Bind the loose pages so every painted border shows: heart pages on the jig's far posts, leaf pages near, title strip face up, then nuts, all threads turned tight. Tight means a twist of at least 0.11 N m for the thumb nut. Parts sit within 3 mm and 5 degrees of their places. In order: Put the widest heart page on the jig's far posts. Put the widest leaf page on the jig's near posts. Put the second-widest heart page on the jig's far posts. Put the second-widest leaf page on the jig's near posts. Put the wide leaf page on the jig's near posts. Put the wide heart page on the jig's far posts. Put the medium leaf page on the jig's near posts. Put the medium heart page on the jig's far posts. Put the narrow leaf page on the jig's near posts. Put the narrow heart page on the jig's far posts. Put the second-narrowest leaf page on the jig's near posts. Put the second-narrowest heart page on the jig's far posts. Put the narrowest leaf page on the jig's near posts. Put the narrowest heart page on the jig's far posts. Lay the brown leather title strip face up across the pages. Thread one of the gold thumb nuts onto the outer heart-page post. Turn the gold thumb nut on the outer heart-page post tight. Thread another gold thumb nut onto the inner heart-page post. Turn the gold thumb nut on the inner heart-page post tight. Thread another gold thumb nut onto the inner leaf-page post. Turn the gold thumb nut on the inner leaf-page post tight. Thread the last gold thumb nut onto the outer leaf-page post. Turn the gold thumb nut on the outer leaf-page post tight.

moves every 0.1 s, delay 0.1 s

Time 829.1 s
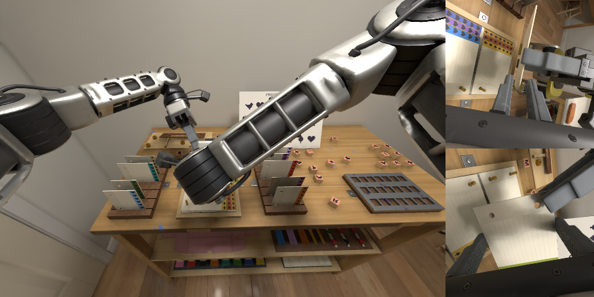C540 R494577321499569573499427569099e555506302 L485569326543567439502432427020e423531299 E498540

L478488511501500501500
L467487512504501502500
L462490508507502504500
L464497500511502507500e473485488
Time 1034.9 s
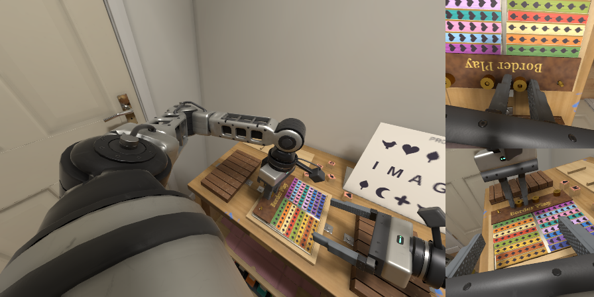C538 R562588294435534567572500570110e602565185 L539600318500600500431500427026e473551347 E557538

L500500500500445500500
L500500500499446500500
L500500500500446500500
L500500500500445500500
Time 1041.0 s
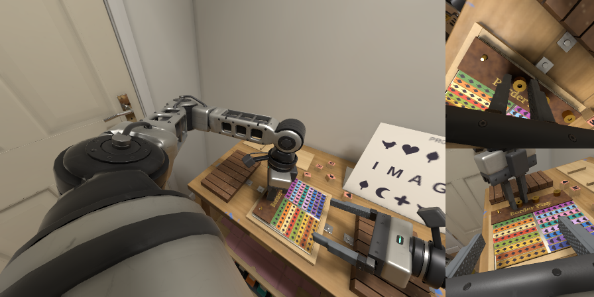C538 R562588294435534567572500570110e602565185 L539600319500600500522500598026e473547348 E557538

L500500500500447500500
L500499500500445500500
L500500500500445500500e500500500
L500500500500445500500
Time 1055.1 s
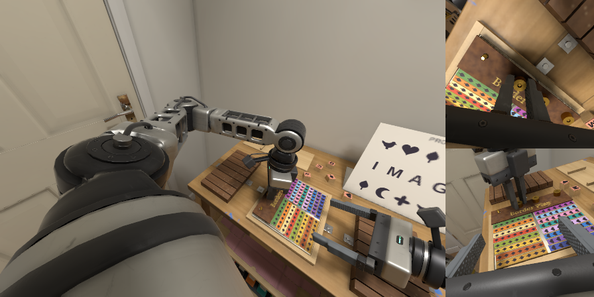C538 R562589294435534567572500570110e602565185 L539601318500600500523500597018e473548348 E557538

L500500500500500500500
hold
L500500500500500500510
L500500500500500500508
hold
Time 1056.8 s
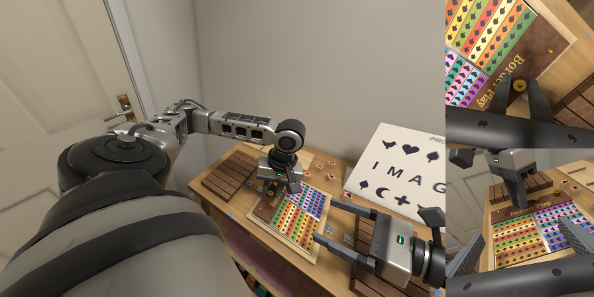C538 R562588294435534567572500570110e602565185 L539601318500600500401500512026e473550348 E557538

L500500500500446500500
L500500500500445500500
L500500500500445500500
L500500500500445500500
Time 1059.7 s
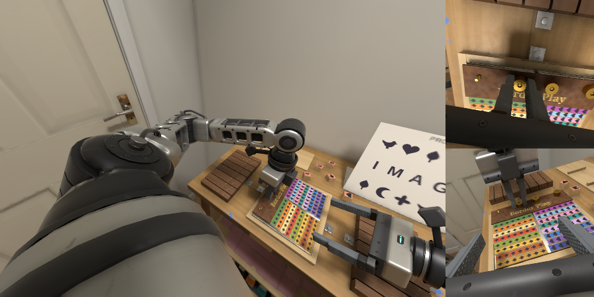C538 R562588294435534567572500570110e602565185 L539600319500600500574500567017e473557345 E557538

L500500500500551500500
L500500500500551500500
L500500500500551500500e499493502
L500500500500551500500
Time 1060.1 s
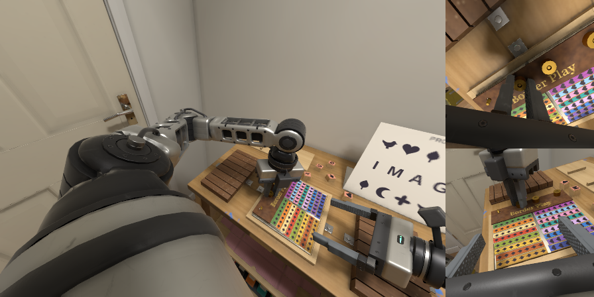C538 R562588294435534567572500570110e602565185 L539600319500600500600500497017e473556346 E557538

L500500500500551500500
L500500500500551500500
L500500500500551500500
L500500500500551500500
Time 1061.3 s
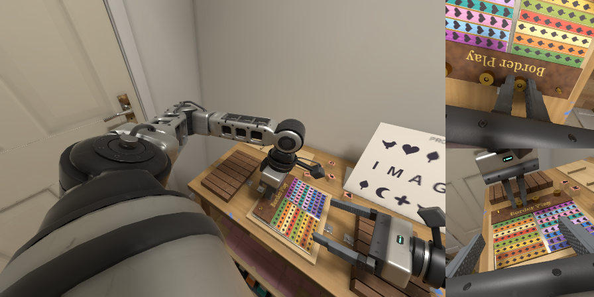C538 R562588294435534567572500570110e602565185 L539601319500600500429500429017e472551347 E557538

L500500500500551500500
L500500500500551500500
L500500500500551500500
L500500500500551500500e501494501
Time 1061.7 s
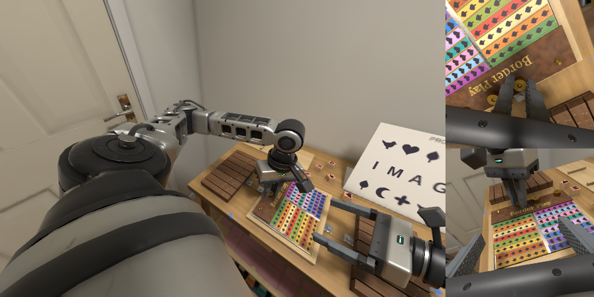C538 R562588294435534567572500570110e602565185 L539601319500600500400500499018e472550347 E557538

L500500500500551500500
L500500500500551500500
L500500500500551500500
L500501500500541500500
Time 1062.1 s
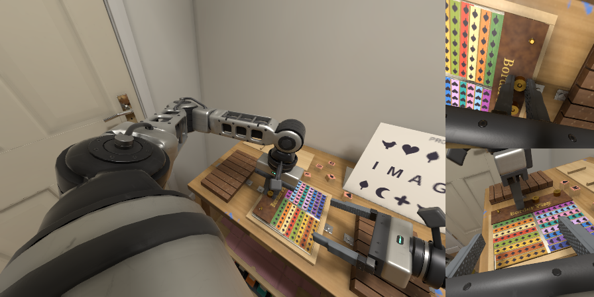C538 R562588294435534567572500570110e602565185 L539601319500600500427500568017e473548348 E557538

L500501500500520500500
hold
hold
L500500500500523500500
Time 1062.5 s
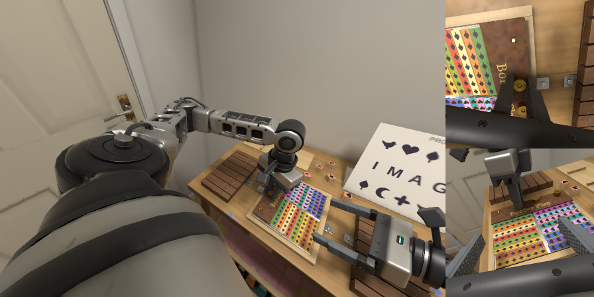C538 R562588294435534567572500570110e602565185 L539601319500600500448500585018e473548348 E557538

L500500500500541500500
L500500500500530500500
hold
L500500500500502500500
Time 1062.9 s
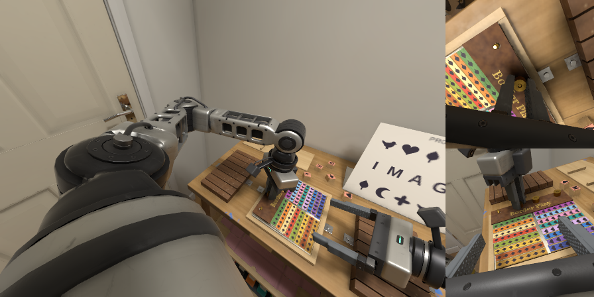C538 R562588294435534567572500570110e602565185 L539601318500600500485500599017e473548348 E557538

hold
hold
L500500500500522500500
L500500500500541500500
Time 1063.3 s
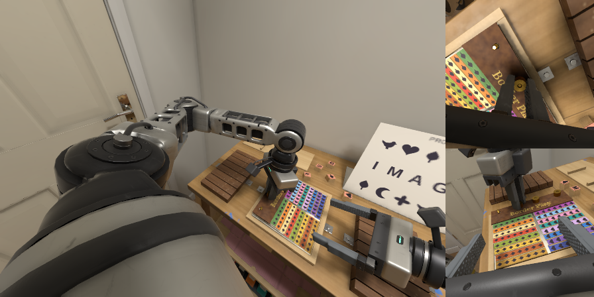C538 R562588294435534567572500570110e602565185 L539601318500600500486500599017e473548348 E557538

L500500500500531500500
hold
hold
hold
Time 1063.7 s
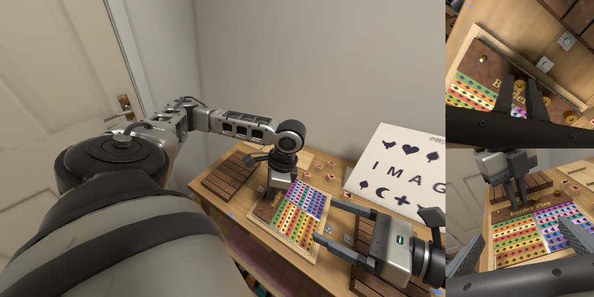C538 R562588294435534567572500570110e602565185 L539601318500600500525500597018e473548348 E557538

L500500500500500500510
L500500500500501500508
hold
hold
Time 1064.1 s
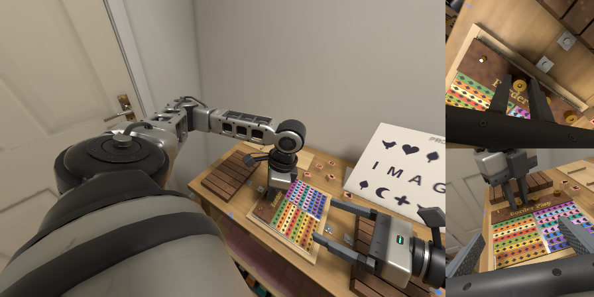C538 R562588294435534567572500570110e602565185 L539601318500600500526500597026e473548348 E557538

L500494500
L500483500
L501476503500496500500e501488502
L505476507500489500500
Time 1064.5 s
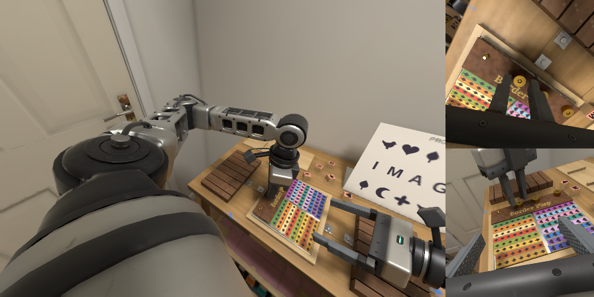C538 R562588294435534567572500570110e602565185 L539596319500600500525500597026e473547348 E557538

L507483509500484500500
L509493510500483500500
L508500512500482500506
L508501512500482500500
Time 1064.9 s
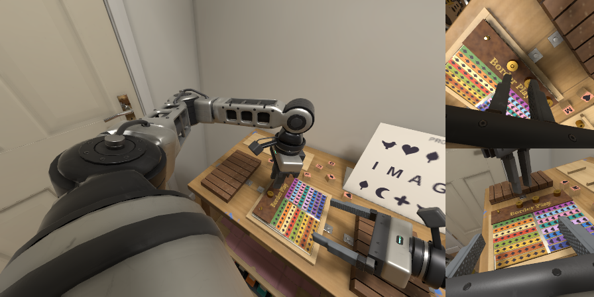C538 R562589294435534567572500570110e602565185 L542590323500600500502500600026e475543349 E557538

L508501512500482500500
L509502512500482500500
L509502511500482500500
L508501511500482500500
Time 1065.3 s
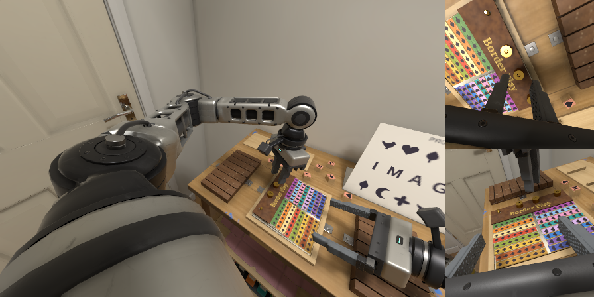C538 R562589294435534567572500570110e602565185 L546591328500600499474500597032e477544349 E557538

L508501512501481500500
L508502512501481500500
L508502511500482500500
L508501511500482499500
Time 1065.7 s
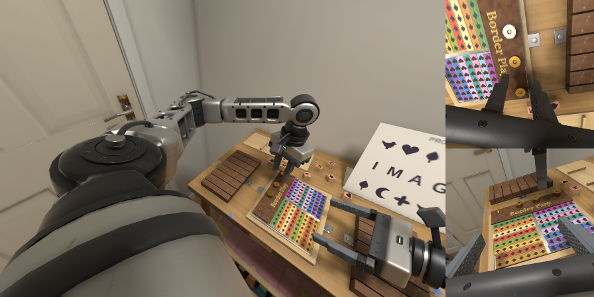C538 R562589294435534567572500570110e602565185 L549592333499600500448500585032e479545348 E557538

L509501512500482499500
L509501512500482500500
L508501511500482500500
L508501511501482500500
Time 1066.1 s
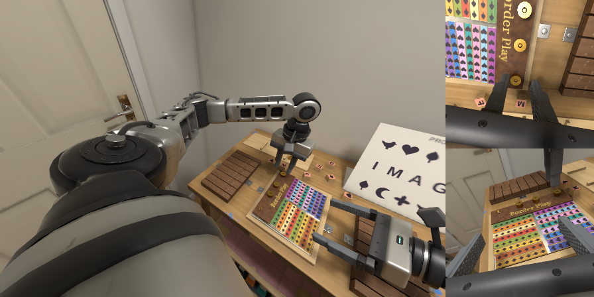C538 R562589294435534567572500570110e602565185 L553592338500600499426500568032e481545348 E557538

L508502512501482500500e506496500
L509501512500482500500e506496500
L508501511500482500500e507500499
L508501511500482500500
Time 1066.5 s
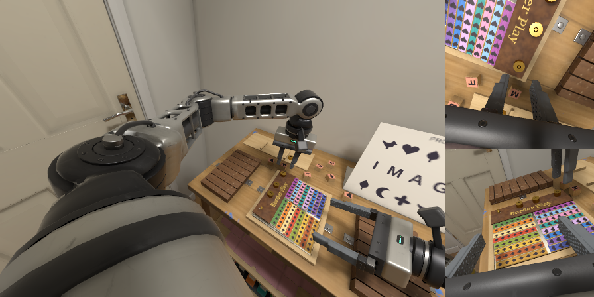C538 R562588294435534567572500570110e602565185 L556592344500600500410500545032e484544348 E557538

L508502512500482500500
L509502512500482500500
L509501511500482500500
L508501511501482500500
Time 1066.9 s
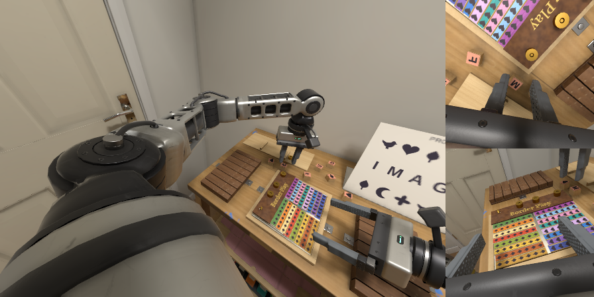C538 R562588294435534567572500570110e602565185 L560593349500600499402500518032e488545347 E557538

L508501512501482500500
L508502512500482500500
L508502512500482500500
L508501511500482500500
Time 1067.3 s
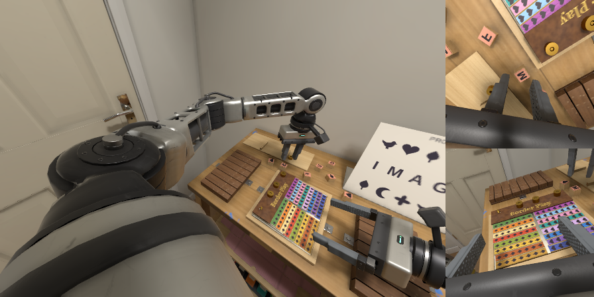C538 R562588294435534567572500570110e602565185 L564594354499600500401499490032e492545346 E557538

L509501511500482499500
L509501512501482499500
L508501512501482500500
L508501511500482500500
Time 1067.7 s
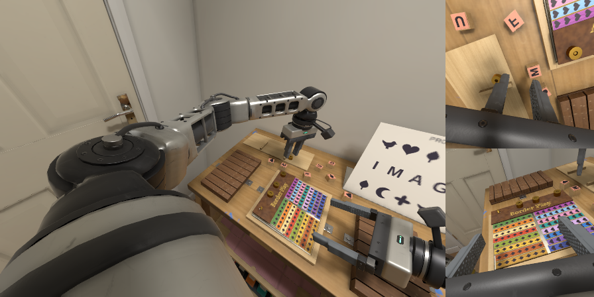C538 R562588294435534567572500570110e602565185 L567594359500600500407500463032e496546345 E557538

L508502511500482500500
L509502512500482500500
L509502512500482500500
L508502511501482500500
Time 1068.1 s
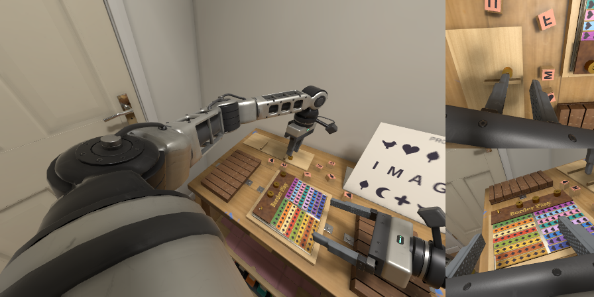C538 R562588294435534567572500570110e602565185 L571595364500600499421499439032e502545343 E557538

L507505510501484500500
L505509507500489500500
L503509504500494500500
hold
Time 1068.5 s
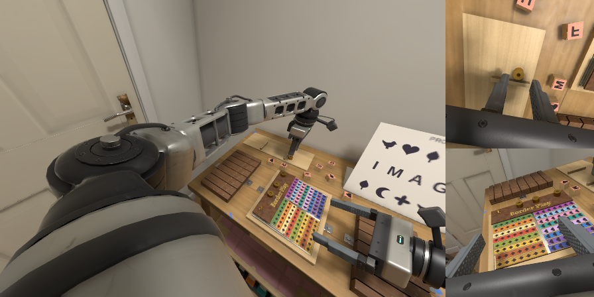C538 R562588294435534567572500570110e602565185 L574597368500600500435499424032e507545340 E557538

hold
hold
L499505500
L500510500
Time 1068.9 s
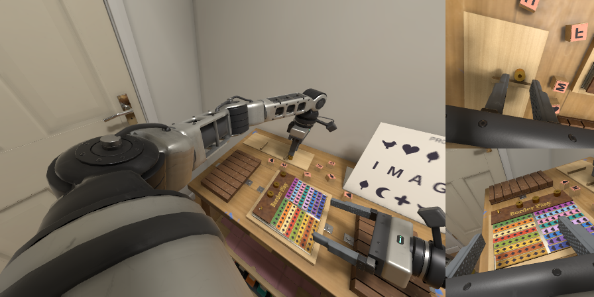C538 R562588294435534567572500570110e602565185 L574599368500600500436500423032e508546340 E557538

L500513500
L500515500
L500513500
L500509500
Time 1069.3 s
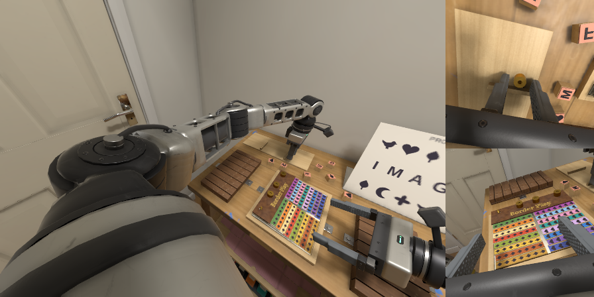C538 R562588294435534567572500570110e602565185 L574605368500600500436500423032e508548339 E557538

L500505500
hold
hold
L500500499500500500468
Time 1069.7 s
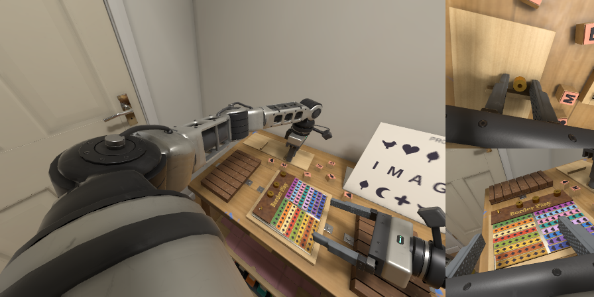C538 R562588294435534567572500570110e602565185 L574607368500600500436500423032e508549339 E557538

hold
hold
hold
L500498501e499495501
L500488500
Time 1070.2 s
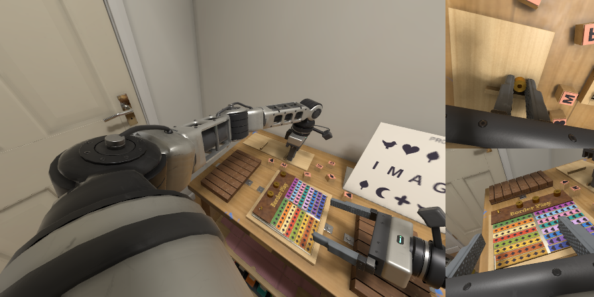C538 R562588294435534567572500570110e602565185 L574607368500600500436500423017e508550339 E557538

L499477499500499500500
L493474490500493500500
L486477481500487500500
L481485476500484500500
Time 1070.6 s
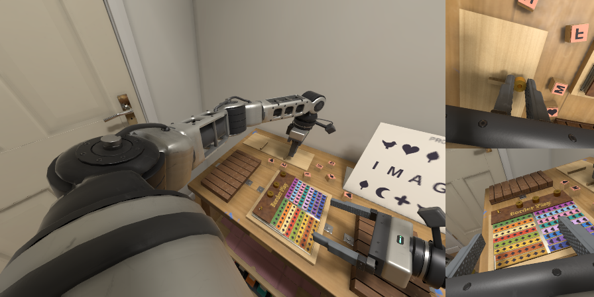C538 R562588294435534567572500570110e602565185 L573599366500600500440500420017e505546341 E557538

L480493473499482500500
L480497472499482500500
L479498472499482501500
L479498472499481501500
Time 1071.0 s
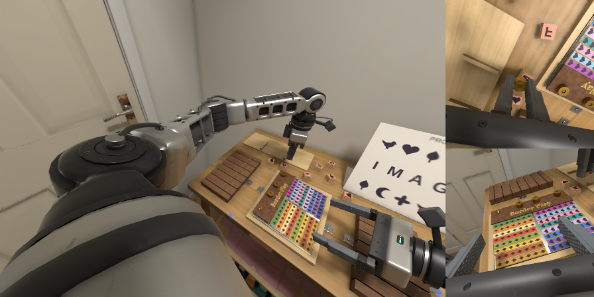C538 R562588294435534567572500570110e602565185 L564594355501600501462501408017e493547345 E557538

L480497472499481500500
L480497472500481500500e480498504
L480497472500481500500e483498503
L480497472499482501500
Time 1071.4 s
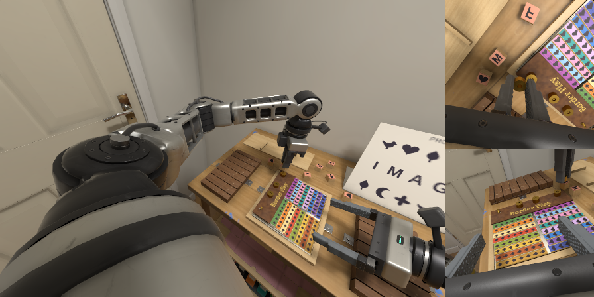C538 R562588294435534567572500570110e602565185 L555593343500600501489501401017e484548347 E557538

L479497472499482501500
L480497473499481500500
L480497473499481500500
L480497472500482500500
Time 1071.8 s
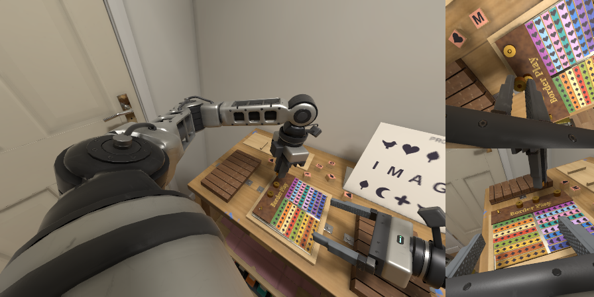C538 R562588294435534567572500570110e602565185 L546591330500600500518500402017e477549348 E557538

L480497472500482500500
L480497473499482501500
L480497473499482501500
L480497473500481500500
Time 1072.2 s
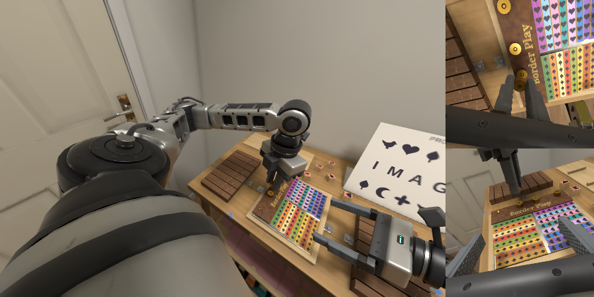C538 R562588294435534567572500570110e602565185 L538590318500600500544500410017e473549348 E557538

L481498474500482500500
L487503482499488500500
L493507490499494500500
L497505496
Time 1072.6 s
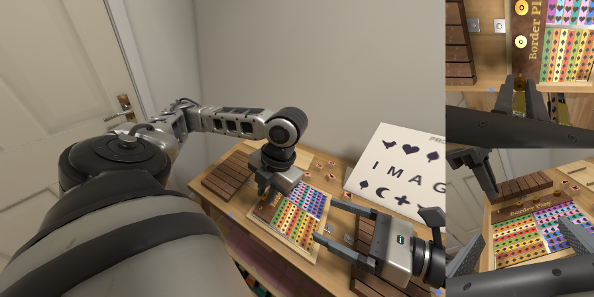C538 R562588294435534567572500570110e602565185 L530590308500600500564500423017e472550348 E557538

L499501499500499500500
L500500500
hold
L501501500
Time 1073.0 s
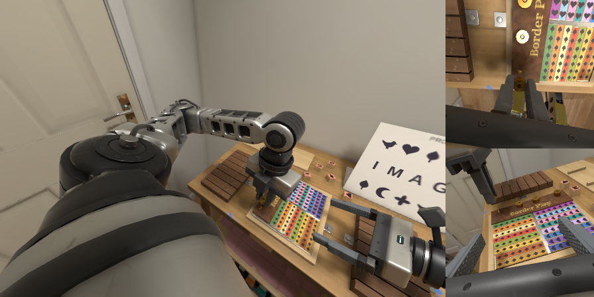C538 R562588294435534567572500570110e602565185 L529591307500600500566500425017e471550347 E557538

L501507500
L501512501
L501514501
L500513500
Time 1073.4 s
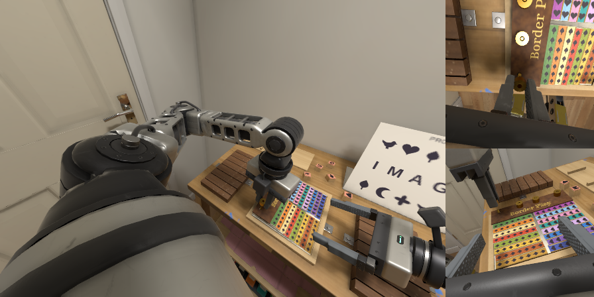C538 R562588294435534567572500570110e602565185 L529594307500600500566500425017e471551347 E557538

L500510500
L500507500
L500506500
L500505500
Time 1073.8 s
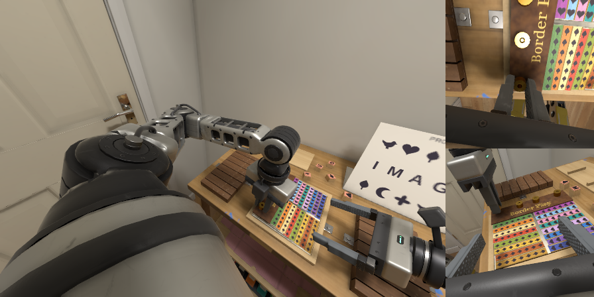C538 R562588294435534567572500570110e602565185 L529598307500600500566500425017e470553347 E557538

L500504500
L500503500500503500500
L501503500500522500500e501496501
L501503500500542500500
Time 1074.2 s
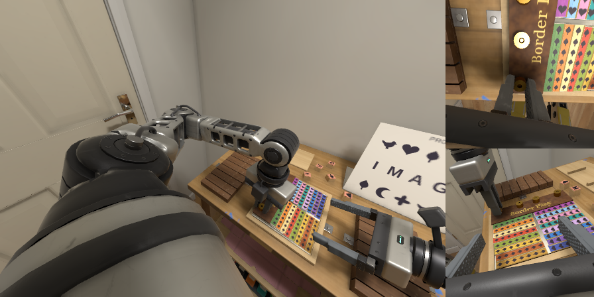C538 R562588294435534567572500570110e602565185 L530600307500600500561500421017e470553347 E557538

L500503500500550500500
L500503500500551500500
L500503500500552500500
L500503501500552500500
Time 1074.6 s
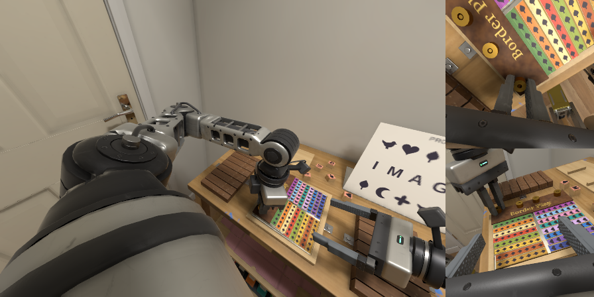C538 R562588294435534567572500570110e602565185 L530600307500600500492500400017e470552347 E557538

L500503501500552500500
L500503501500552500500
L501503501500552500500
L501503501500552500500e501495501
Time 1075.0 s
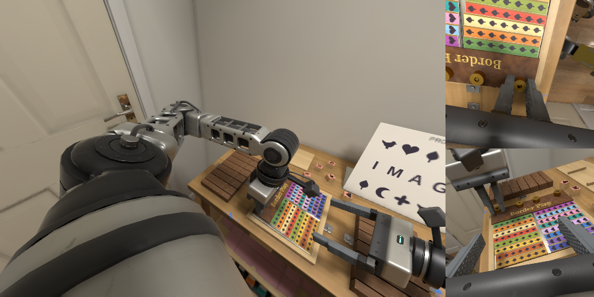C538 R562588294435534567572500570110e602565185 L530600307500600500424500435017e470551347 E557538

L501503501501553500500
L501503501501552500500
L501502501500552500500
L501502501500552500500
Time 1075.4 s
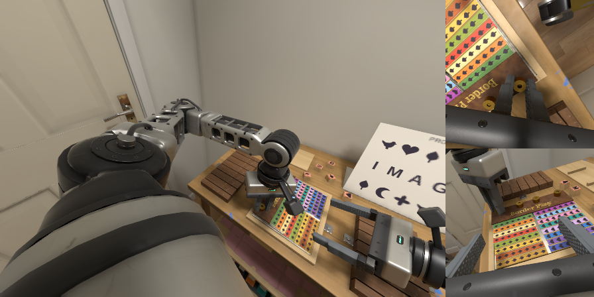C538 R562588294435534567572500570110e602565185 L529600307500600500400500508017e470549348 E557538

L501503501500552500500
L501503501500552500500
L501502501500552499500
L501502501500552499500
